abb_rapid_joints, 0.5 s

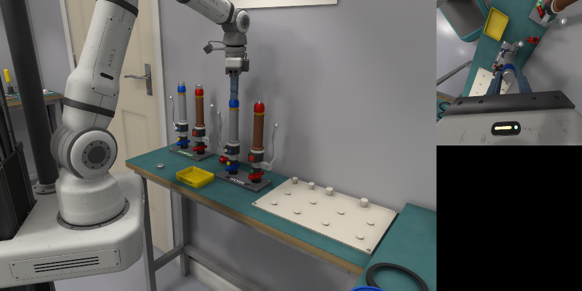R joints -35 17 95 0 68 -125, 479 292 287, -1 0 -100, 34 94 0, 33. Torso joints 419. Camera 223 -719 499, 18 92 -35, 98 -20 0
MoveAbsJ [-34.8,17.2,94.8,0.2,68.2,-125.2], vmax, fine, tool0;
g_MoveTo 32.6;
Set_torso [419.3];

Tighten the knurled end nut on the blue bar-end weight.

MoveAbsJ [-34.8,17.3,94.8,0.1,68.3,-165.2], vmax, fine, tool0;
g_MoveTo 0.0;
